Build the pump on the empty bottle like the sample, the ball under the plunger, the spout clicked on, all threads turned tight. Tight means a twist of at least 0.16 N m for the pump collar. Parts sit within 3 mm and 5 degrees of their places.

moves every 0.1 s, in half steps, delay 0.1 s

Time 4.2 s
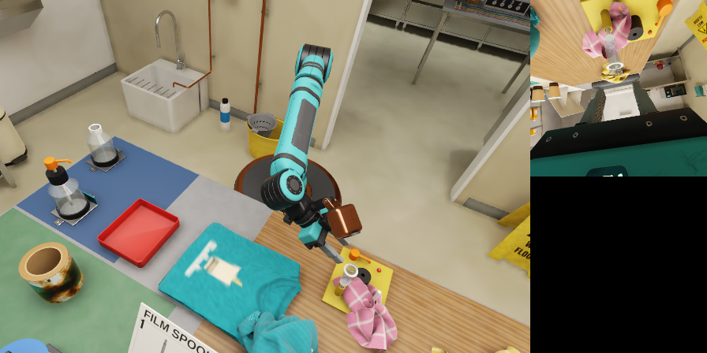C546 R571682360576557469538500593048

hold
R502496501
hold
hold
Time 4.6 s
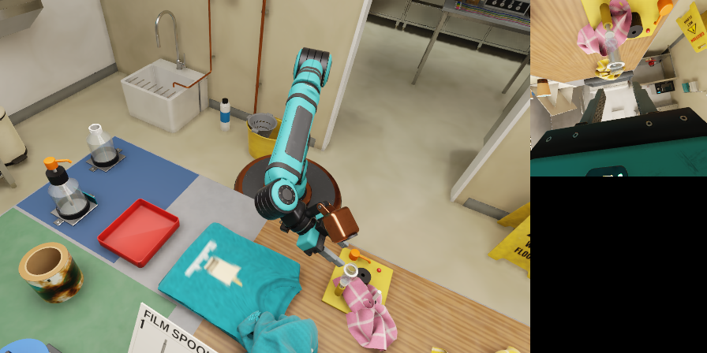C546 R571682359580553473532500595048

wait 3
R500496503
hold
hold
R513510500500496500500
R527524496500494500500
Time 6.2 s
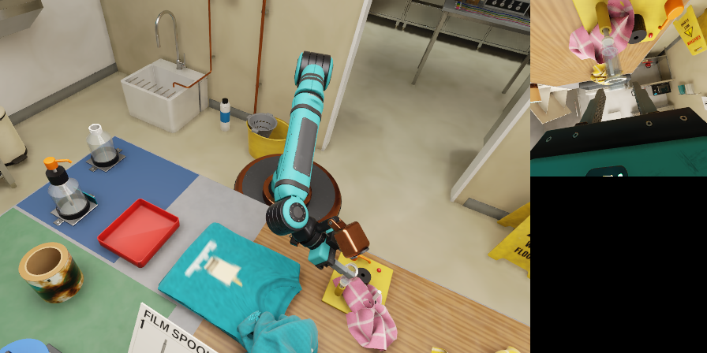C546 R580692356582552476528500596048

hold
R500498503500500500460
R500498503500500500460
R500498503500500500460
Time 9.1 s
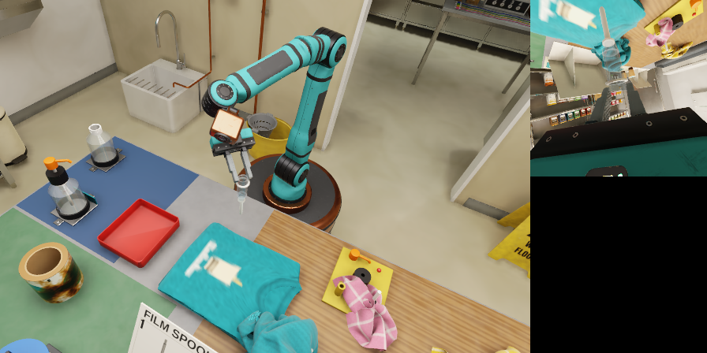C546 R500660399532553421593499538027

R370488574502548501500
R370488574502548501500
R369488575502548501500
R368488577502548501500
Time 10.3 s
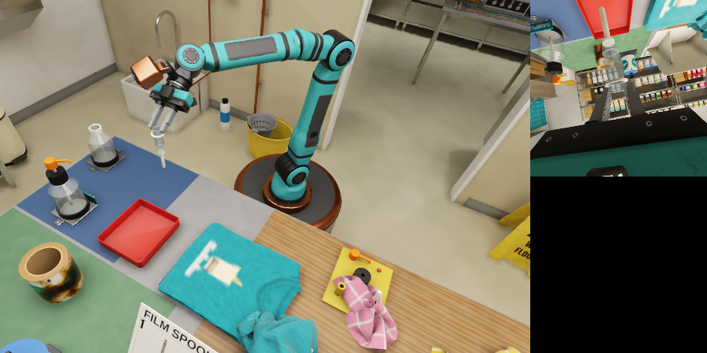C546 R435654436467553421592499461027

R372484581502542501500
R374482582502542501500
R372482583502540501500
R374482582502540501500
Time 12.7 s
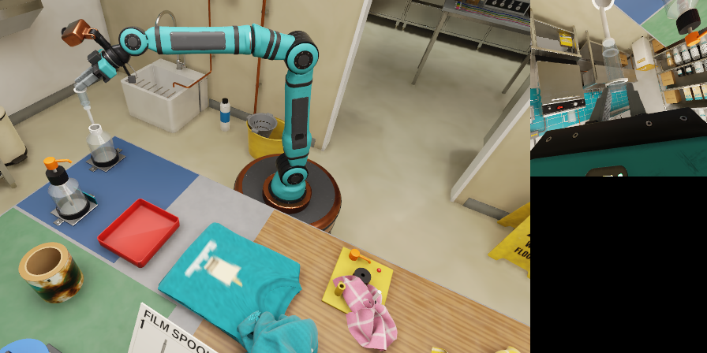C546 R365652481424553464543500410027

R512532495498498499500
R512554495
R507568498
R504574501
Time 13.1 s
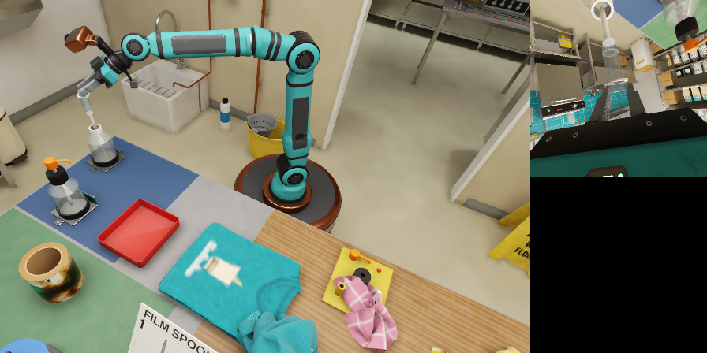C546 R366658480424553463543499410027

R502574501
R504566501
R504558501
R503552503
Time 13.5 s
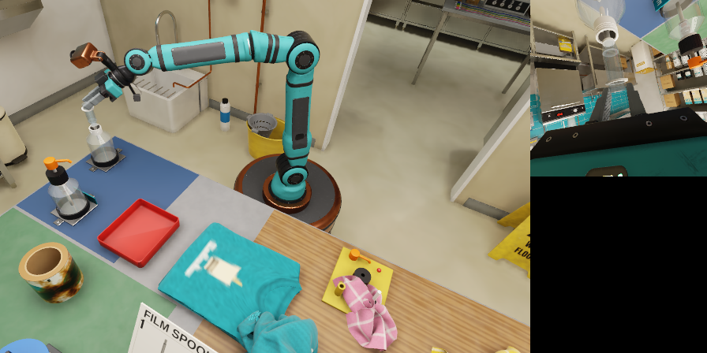C546 R366671480424553463544499410027

R503552503
R502556501
R504560501
R504554501
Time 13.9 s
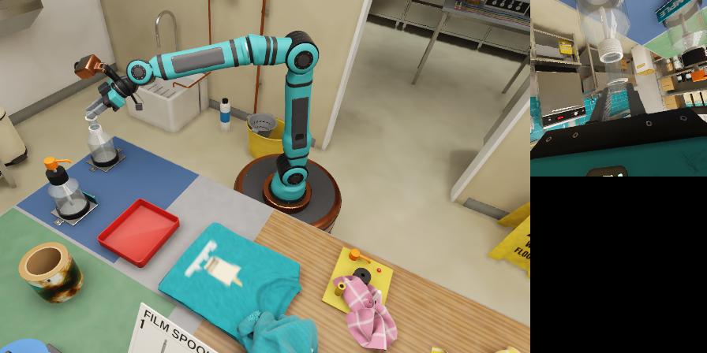C546 R366680480424553463544499410027

R503544503
R502530501
R502524501
hold
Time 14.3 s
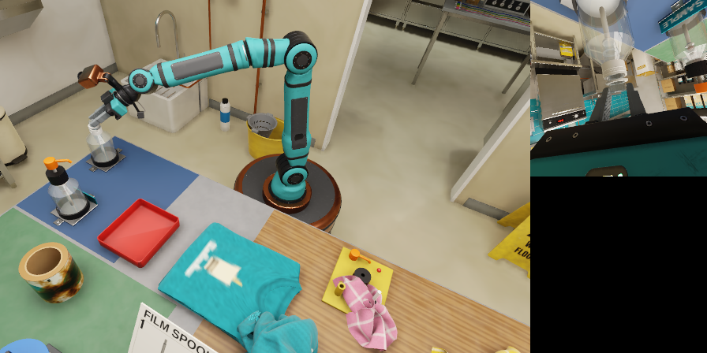C546 R366688480424553463544499410027

hold
hold
R502500501500500500520
hold
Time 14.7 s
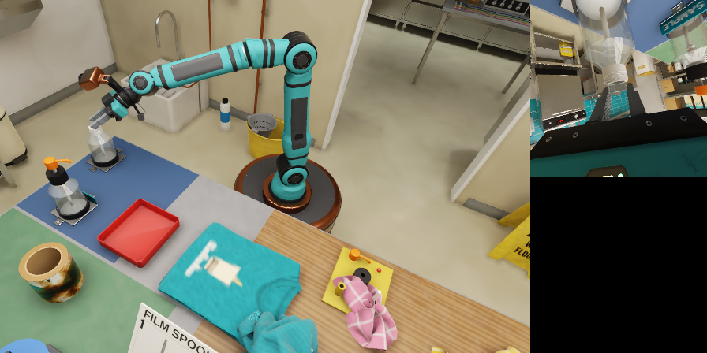C546 R366689480424553463544499410027

hold
R503496503
R506492502
R515474507
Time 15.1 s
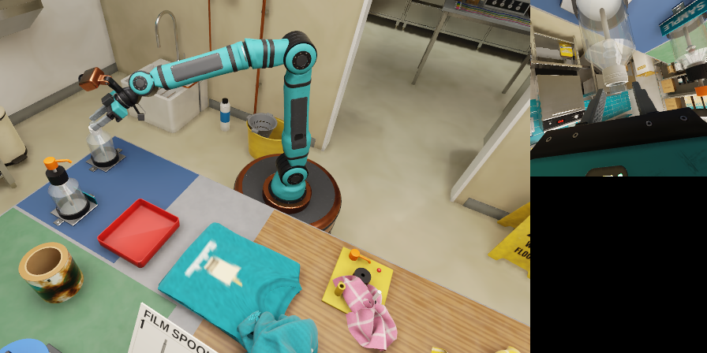C546 R366689480424553463544499410047

R528456510
R556442505
R583444494501502498500
R610462475
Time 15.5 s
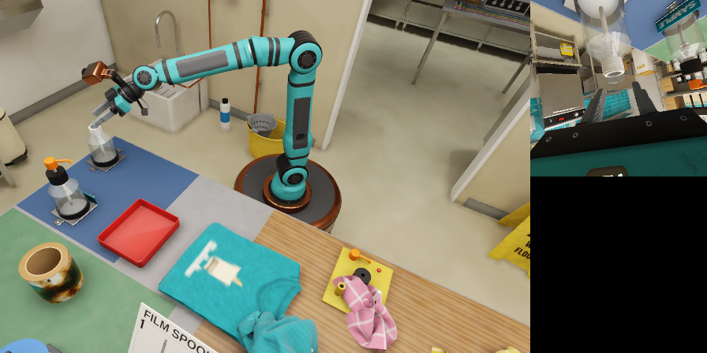C546 R371683481424553463544499410047

R626482462
R634500453
R636506447500500500480
R637508445
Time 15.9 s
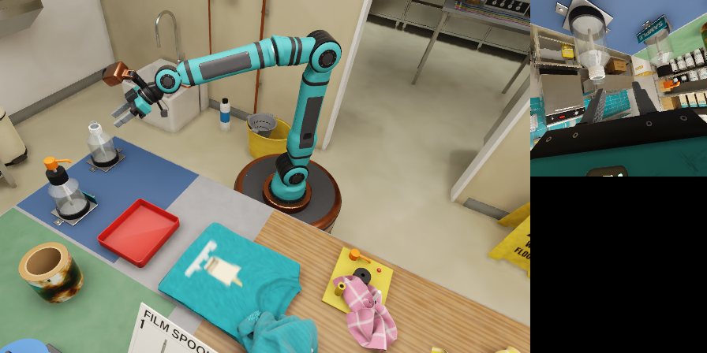C546 R392680474424554464543500410047

R637508445501498498500
R637508445501496498500
R637508445500494497500
R637510445500492497500
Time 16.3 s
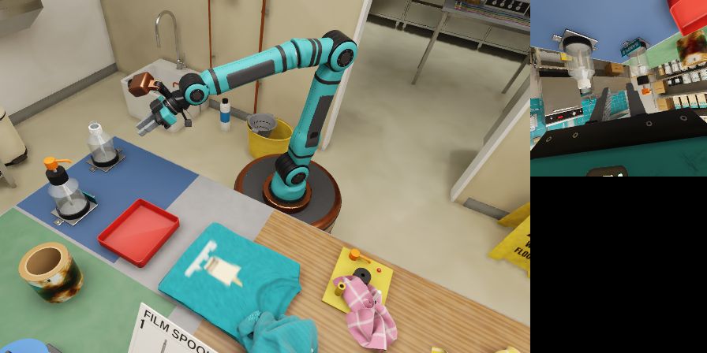C546 R414682465424554464543500410027

R637512445500492497500
R636514444501490498500
R636514444501488498500
R637516443500486497500
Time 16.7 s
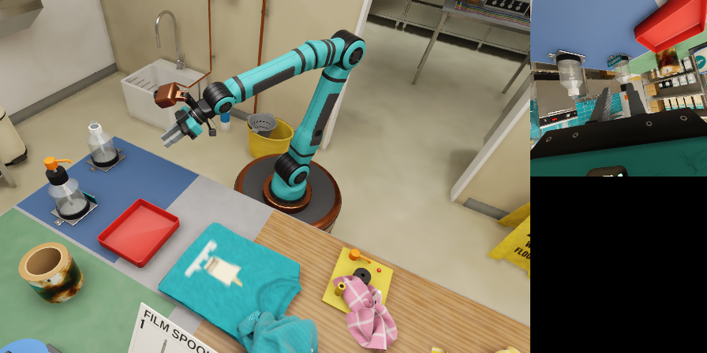C546 R437684456426555461547500412027

R637516443498486499500
R637518443500488497500
R636518444500488497500
R636518444500488497500
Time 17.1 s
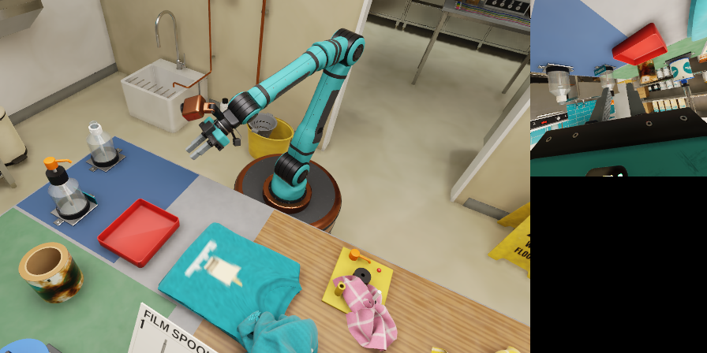C546 R460687446429555456553500415027

R636520444500486497500
R637520443501486498500
R637522443501484498500
R637522443500482497500
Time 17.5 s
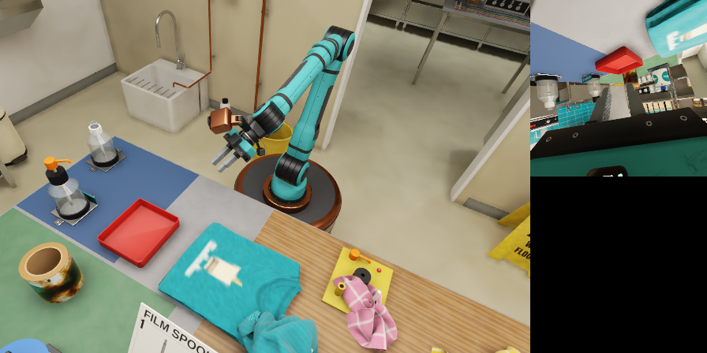C546 R482691437432555451559500419027

R637522443500482497500
R637524443501480496500
R638524441503480497500
R638524441503478497500
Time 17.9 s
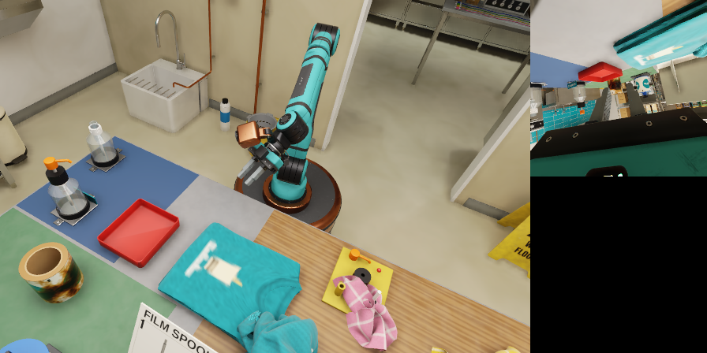C546 R505694427438556445566500425027

R638524441501480498500
R637524443500480497500
R637524443500480497500
R637524443503480497500
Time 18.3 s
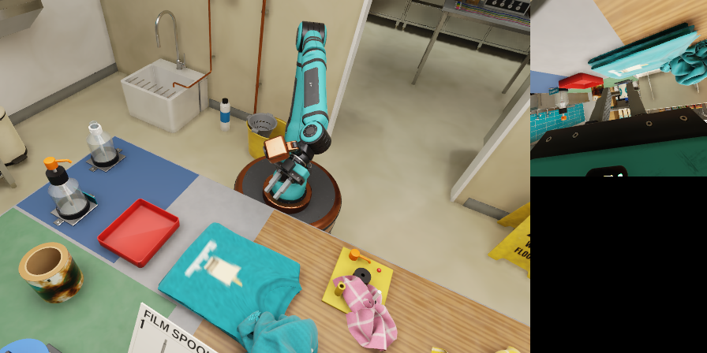C546 R527698418444556439574500433027

R638524441503480497500
R640524442503482497500
R640524442501484498500
R638524444501484498500
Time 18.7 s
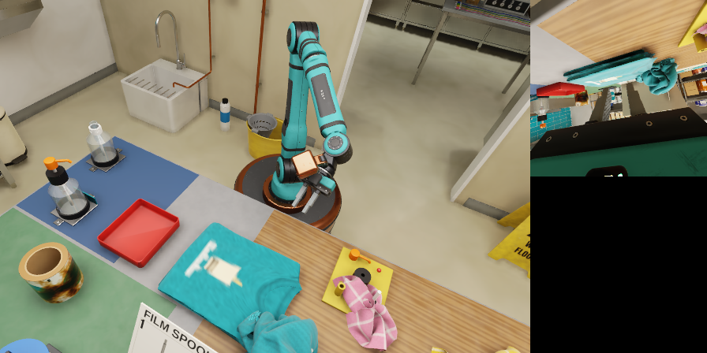C546 R550702408451557434581500441027

R637526443501486498500
R636524444501486498500
R638524444501488498500
R637524445501488498500
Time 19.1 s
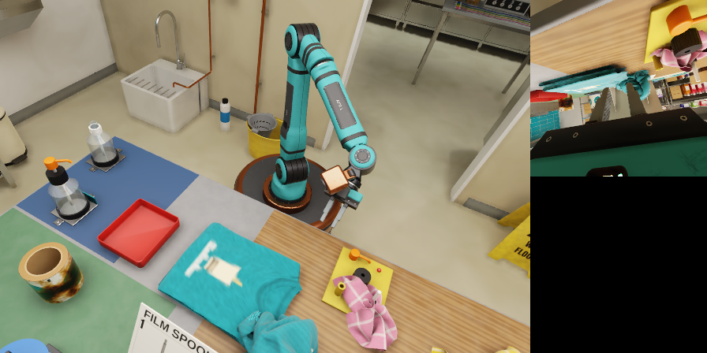C546 R573707399457557430585500447027

R636524444501490498500
R636524444501492498500
R634524446501494498500
R626524449501494498500
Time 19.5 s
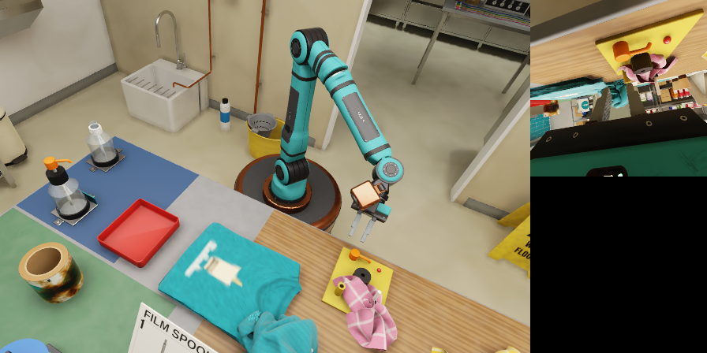C546 R595711389460558429587500451027

R613520456
R588514464501496498500
R566510474
R536504486
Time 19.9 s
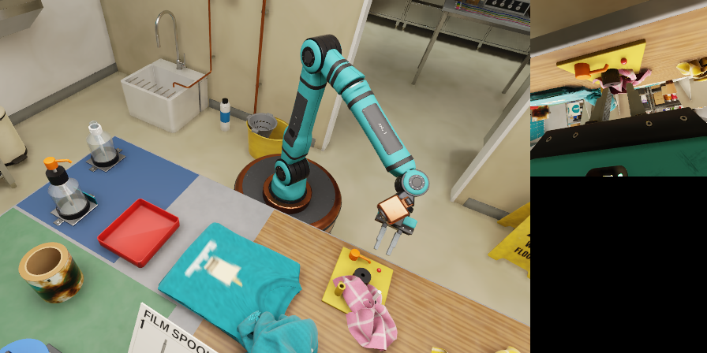C546 R614714382462558428588500453027

R518500494
hold
hold
hold
hold
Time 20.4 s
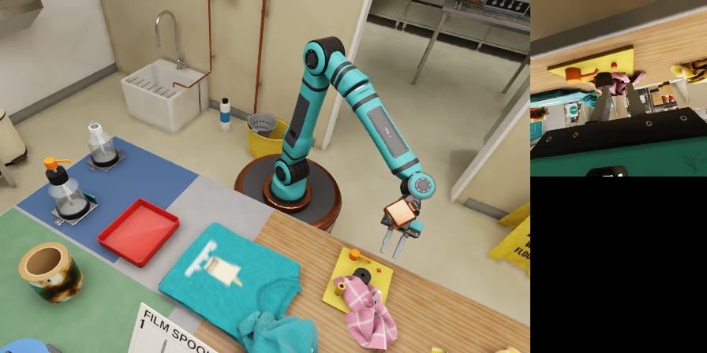C546 R617715380463559428589500454027

hold
R496498502
R493498502
hold
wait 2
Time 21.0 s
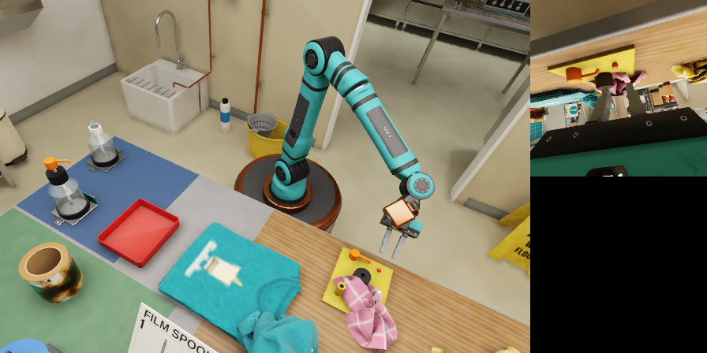C546 R617715380463559428589500454027

R495514493
R490532484
R485544477
R485546477
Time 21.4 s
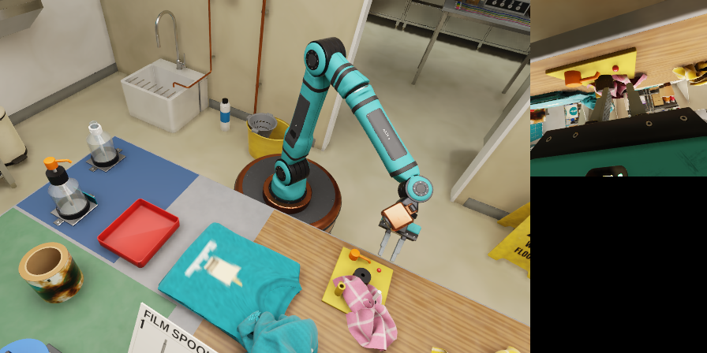C546 R616718379463559428589500454027

R489538483
R490532487
R492526488
R492522491
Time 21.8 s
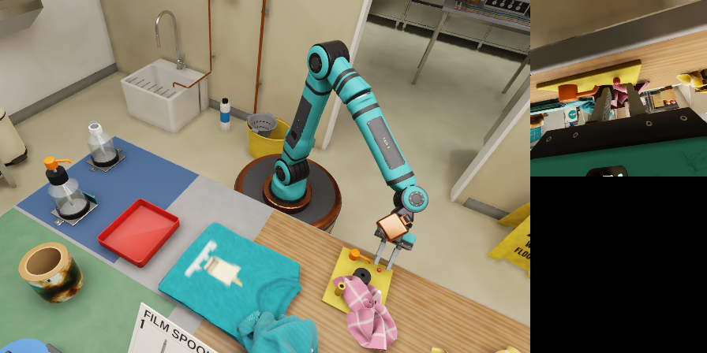C546 R614725375463559428589500454027

R494514495
hold
R499500502
R500498503500500500472
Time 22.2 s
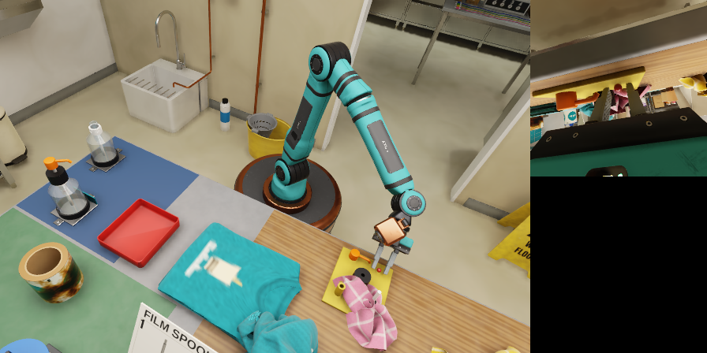C546 R613728374463559428589500454027

hold
hold
hold
R499492502
R497472503
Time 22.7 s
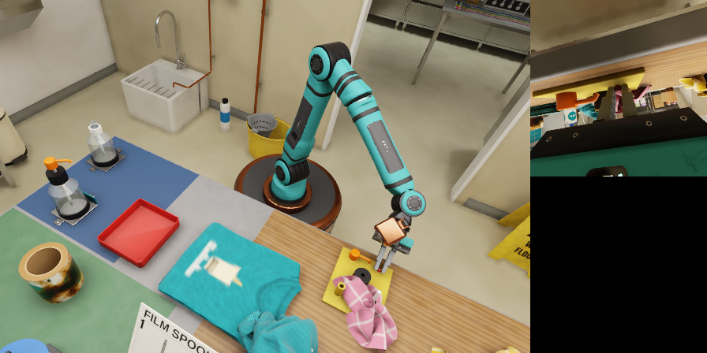C546 R613728374463559428589500454012

R491450505
R463432516500502500500
R432428529500504500500
R400434544498508499500
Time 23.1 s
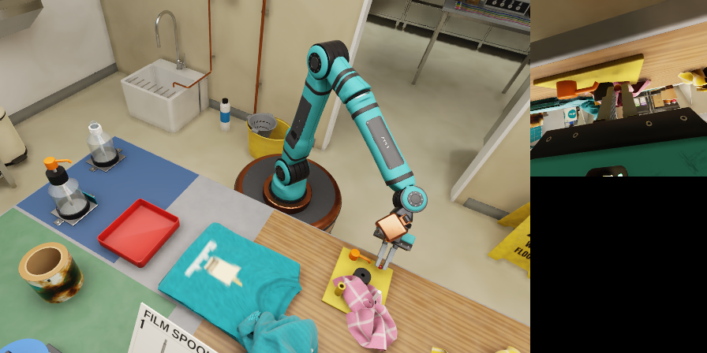C546 R612722375462559428589500454012

R381444552497510500500
R373450555499510502500
R370454555499512502500
R369454557499512502500
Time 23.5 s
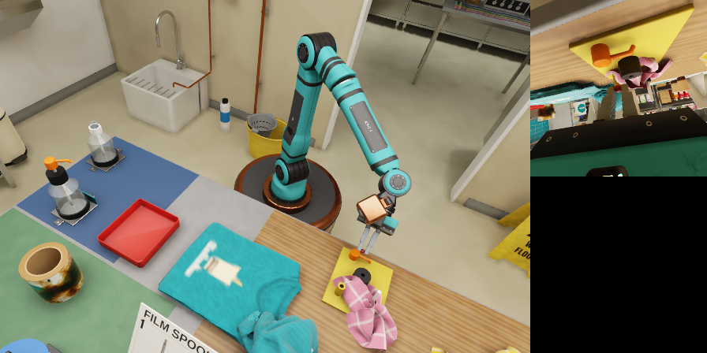C546 R594712382460558430587499450012

R369454560499514502500
R367456558499516502500
R367458558499518502500
R365462559499518502500
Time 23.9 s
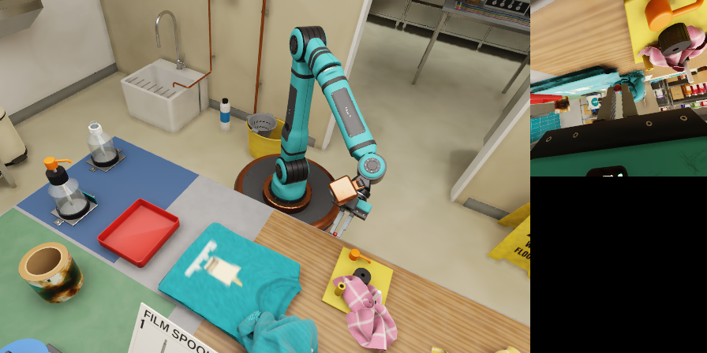C546 R572705391455558432583499444012

R366466560499520502500
R365466561499522502500
R365470561500524503500
R363472560500524503500
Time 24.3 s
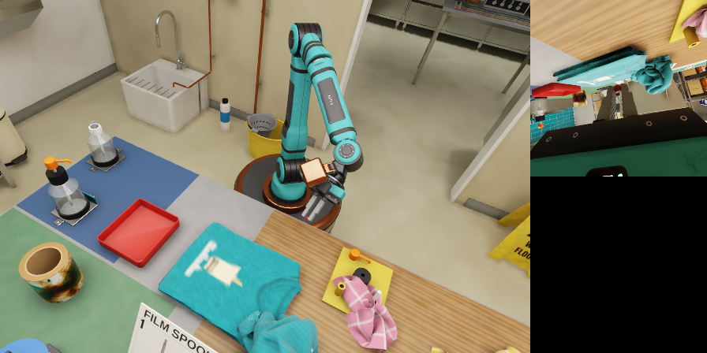C546 R550699401448557437576499436012

R363474560500524503500
R363474560497524503500
R364474563497524503500
R365476561497522503500
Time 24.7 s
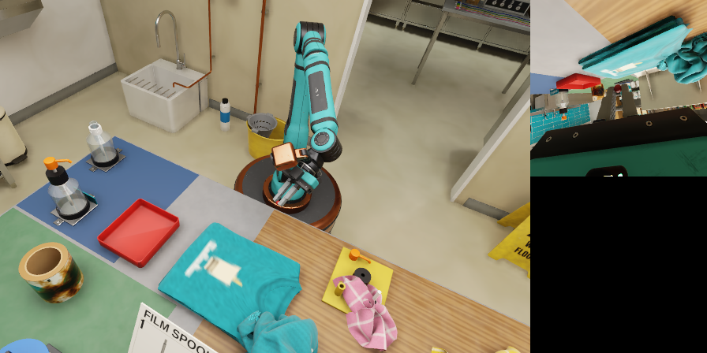C546 R527695411439557444567499426012

R364478563500522503500
R363480560500522503500
R362480562500524503500
R362480562499524504500
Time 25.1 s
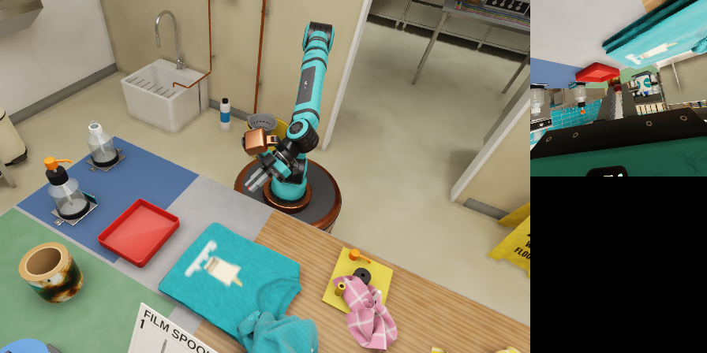C546 R504692421433556452558499419012

R364480563499524504500
R364482563500524503500
R364484563500522503500
R362486562500522503500
